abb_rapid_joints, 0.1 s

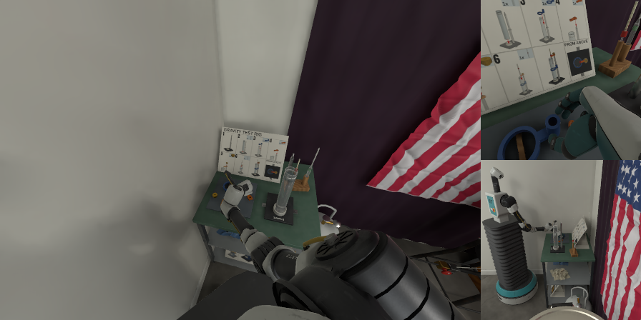R joints 17 4 57 -47 -52 127, 552 -370 58, 57 -3 -82, -4 -100 1, 34, tips 15 23 124, 24 73 125, 6 72 125, -10 40 66, -21 39 59. Torso joints 449. Base. Head -33 42. Camera 62 -49 799, 62 -41 -67, -55 -84 0
MoveAbsJ [17.4,4.0,56.7,-46.8,-51.9,126.9], vmax, fine, tool0;
g_MoveTo 34.3;
Set_thumb [15.4,23.3,123.7];
Set_index [23.6,72.7,125.1];
Set_middle [6.3,72.4,124.6];
Set_ring [-9.9,40.3,65.5];
Set_little [-21.4,39.0,59.2];
Set_torso [449.4];
Set_base [0.0,0.0,0.0];
Set_head [-33.3,42.0];

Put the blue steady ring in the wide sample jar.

MoveAbsJ [19.7,4.0,52.0,-48.1,-50.1,129.0], vmax, fine, tool0;
g_MoveTo 37.8;
Set_thumb [15.2,19.9,123.8];
Set_index [23.6,73.9,125.3];
Set_middle [6.3,73.6,124.8];
Set_ring [-10.0,40.4,66.0];
Set_little [-21.1,39.1,59.7];
Set_base [0.0,0.1,0.0];
